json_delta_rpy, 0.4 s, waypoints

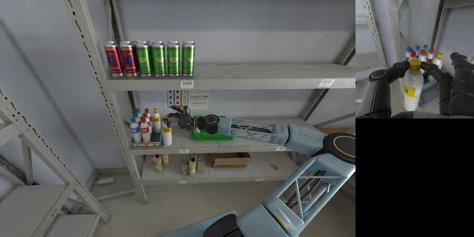R 660 74 1219, 64 76 -14, 76 -64 0, 22, tips 0 -23 174, 30 96 176, 0 22 177, -30 94 176. Base. Head -15 34. Camera 26 180 1651, 80 -22 -56, -27 -96 0

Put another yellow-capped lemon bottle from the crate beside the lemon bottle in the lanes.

{"arm": {"position": {"x": -7.8, "y": 71.5, "z": -6.5}, "rotation": {"roll": 0.0, "pitch": 0.0, "yaw": 0.6}, "grip": 0.05, "thumb": {"thumb_x": 0.0, "thumb_y": 27.6, "thumb_z": -12.0}, "index": {"index_x": 0.0, "index_y": 0.4, "index_z": -0.2}, "middle": {"middle_x": 0.0, "middle_y": -43.9, "middle_z": -24.9}, "ring": {"ring_x": 0.0, "ring_y": 0.8, "ring_z": 0.2}}}
